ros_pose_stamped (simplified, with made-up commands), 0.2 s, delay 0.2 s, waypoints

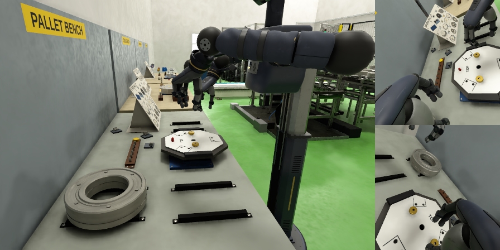R 351 62 215, -4 2 -100, 89 46 -2, 41, tips 15 19 124, 24 75 126, 6 75 125, -10 40 66, -22 39 60. L 441 311 288, 0 0 -100, -58 82 0, 39, tips 15 -20 125, 23 -74 126, 6 -74 126, -10 -40 66, -21 -39 59. Base. Camera 496 1029 463, -6 -94 -32, -100 7 0
right_pose: {position: {x: 0.3509, y: 0.0619, z: 0.2153}, orientation: {x: -0.521, y: -0.853, z: -0.001, w: 0.021}}
right_gripper: {position: 0.0411}
right_thumb: {thumb_x: 0.0149, thumb_y: 0.0187, thumb_z: 0.1242}
right_index: {index_x: 0.0235, index_y: 0.0749, index_z: 0.1256}
right_middle: {middle_x: 0.0060, middle_y: 0.0746, middle_z: 0.1252}
right_ring: {ring_x: -0.0100, ring_y: 0.0401, ring_z: 0.0662}
right_little: {little_x: -0.0216, little_y: 0.0387, little_z: 0.0596}
left_pose: {position: {x: 0.4406, y: 0.3108, z: 0.2879}, orientation: {x: -0.304, y: 0.953, z: -0.002, w: 0.001}}
left_gripper: {position: 0.0393}
left_thumb: {thumb_x: 0.0152, thumb_y: -0.0196, thumb_z: 0.1247}
left_index: {index_x: 0.0234, index_y: -0.0741, index_z: 0.1258}
left_middle: {middle_x: 0.0065, middle_y: -0.0736, middle_z: 0.1258}
left_ring: {ring_x: -0.0098, ring_y: -0.0401, ring_z: 0.0656}
left_little: {little_x: -0.0214, little_y: -0.0393, little_z: 0.0594}
base: {forward: 0.0000, left: 0.0000, turn_left: 0.000}

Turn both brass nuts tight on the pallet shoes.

right_pose: {position: {x: 0.3635, y: 0.0495, z: 0.2117}, orientation: {x: -0.412, y: -0.911, z: -0.005, w: 0.022}}
right_gripper: {position: 0.0410}
right_thumb: {thumb_x: 0.0143, thumb_y: 0.0192, thumb_z: 0.1243}
right_index: {index_x: 0.0237, index_y: 0.0747, index_z: 0.1256}
right_middle: {middle_x: 0.0060, middle_y: 0.0738, middle_z: 0.1251}
right_ring: {ring_x: -0.0100, ring_y: 0.0410, ring_z: 0.0658}
right_little: {little_x: -0.0213, little_y: 0.0386, little_z: 0.0596}
left_pose: {position: {x: 0.4460, y: 0.3048, z: 0.2842}, orientation: {x: -0.301, y: 0.954, z: 0.000, w: 0.003}}
left_gripper: {position: 0.0401}
left_thumb: {thumb_x: 0.0153, thumb_y: -0.0194, thumb_z: 0.1247}
left_index: {index_x: 0.0233, index_y: -0.0748, index_z: 0.1258}
left_middle: {middle_x: 0.0065, middle_y: -0.0746, middle_z: 0.1258}
left_ring: {ring_x: -0.0098, ring_y: -0.0401, ring_z: 0.0657}
left_little: {little_x: -0.0212, little_y: -0.0393, little_z: 0.0594}
base: {forward: 0.0001, left: 0.0000, turn_left: 0.000}
